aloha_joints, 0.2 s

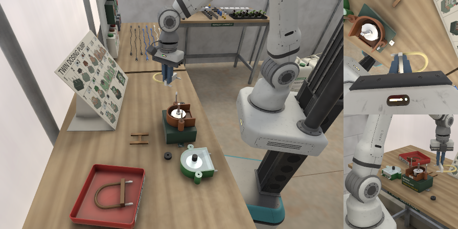R joints -15 14 111 -1 54 -52, 505 116 175, 0 -1 -100, 92 -39 1, 11. Torso joints 484. Base. Camera 388 801 575, 10 -76 -64, -99 -16 3
[-0.260, 0.251, 1.939, -0.009, 0.949, -0.901, 0.10, 0.484, 0.000, 0.000, 0.000]

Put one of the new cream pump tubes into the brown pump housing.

[-0.329, 0.180, 1.949, -0.008, 1.008, -1.032, 0.00, 0.484, 0.000, 0.000, 0.000]
